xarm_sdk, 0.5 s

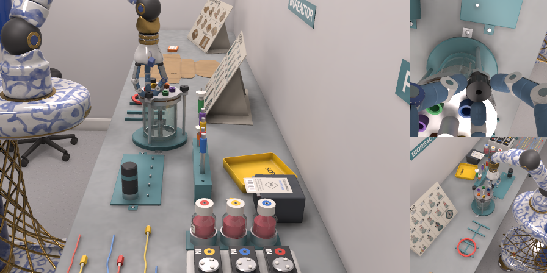R 419 60 199, -1 0 -100, -97 23 1, 29, tips 0 -22 147, 20 12 146, -20 11 147. Base. Camera 702 -1297 668, -7 91 -41, 100 9 3
arm.set_servo_cartesian([418.5, 60.2, 199.1, 179.5, -0.4, -103.5])
arm.set_gripper_position(176)
arm.move_thumb(0.0, -22.5, 146.6)
arm.move_index(19.6, 11.6, 146.5)
arm.move_middle(-19.9, 11.2, 146.7)
base.move(0.0, 0.0, 0.0)

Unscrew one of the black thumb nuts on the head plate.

arm.set_servo_cartesian([418.7, 60.7, 193.4, 179.5, -0.4, -102.5])
arm.set_gripper_position(45)
arm.move_thumb(0.0, -9.8, 142.0)
arm.move_index(5.6, 3.3, 140.0)
arm.move_middle(-5.8, 3.3, 140.2)
base.move(0.1, 0.2, 0.0)
